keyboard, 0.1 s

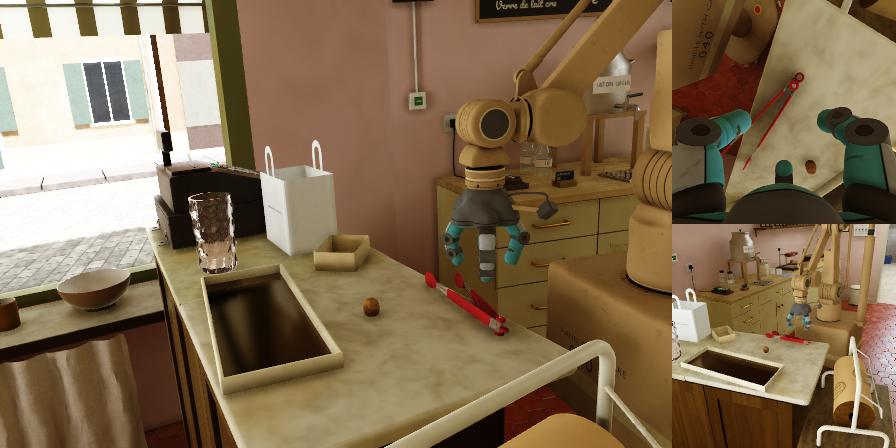R 220 292 813, 0 100 0, -96 0 -29, 76, tips 0 -48 119, 42 24 120, -42 24 120. Camera 410, -2 26 97, 100 7 0

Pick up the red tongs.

> d1 f14 s1 x9 thumb 0 1 0 index -1 -1 0 middle 1 -1 0
